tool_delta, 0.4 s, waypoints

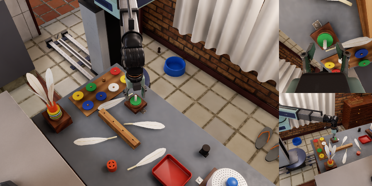R -14 853 671, 0 100 1, -97 0 -24, 61. Base. Camera 915, 0 78 63, 100 -1 0

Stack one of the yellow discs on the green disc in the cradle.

R360515500500501500500 B500500500
